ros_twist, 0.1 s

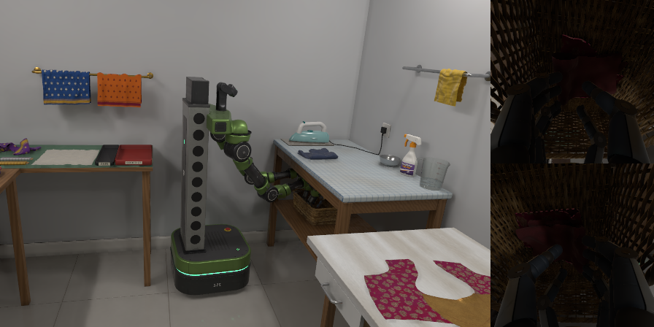R 719 -18 465, 4 17 -98, -100 -1 -4, 30, tips 0 -24 146, 12 23 147, -12 23 147. L 719 46 464, 4 -17 -98, 100 2 4, 30, tips 0 24 146, 12 -23 147, -12 -23 146. Base. Camera -484 -2144 1478, 29 91 -30, 96 -29 6

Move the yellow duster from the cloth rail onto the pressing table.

right_twist: {linear: {x: 0.045, y: 0.003, z: 0.010}, angular: {x: -0.01, y: -0.24, z: 0.00}}
right_gripper: {position: 0.029}
right_thumb: {thumb_x: 0.000, thumb_y: 0.000, thumb_z: 0.000}
right_index: {index_x: 0.000, index_y: 0.000, index_z: 0.000}
right_middle: {middle_x: 0.000, middle_y: 0.000, middle_z: 0.000}
left_twist: {linear: {x: 0.045, y: -0.008, z: 0.011}, angular: {x: 0.00, y: -0.25, z: -0.02}}
left_gripper: {position: 0.030}
left_thumb: {thumb_x: 0.000, thumb_y: 0.000, thumb_z: 0.000}
left_index: {index_x: 0.000, index_y: 0.000, index_z: 0.000}
left_middle: {middle_x: 0.000, middle_y: 0.000, middle_z: 0.000}
cmd_vel: {linear: {x: 0.000, y: 0.000}, angular: {z: 0.00}}
